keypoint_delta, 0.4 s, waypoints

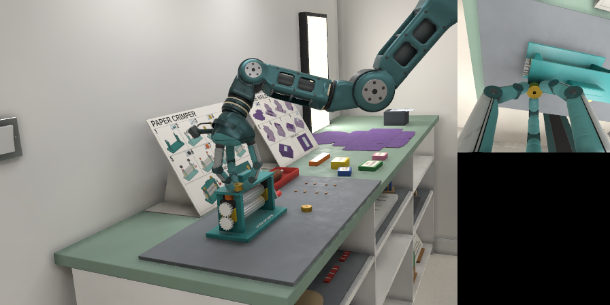R -2 277 1052, 1 100 0, 75 -1 67, 22, tips 0 -18 151, 17 10 152, -17 10 152. Base. Camera 1277, -1 19 98, 100 7 0

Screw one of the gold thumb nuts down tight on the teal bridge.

R502500501500500520494501477t500499500i501500500m499500500 B500500500
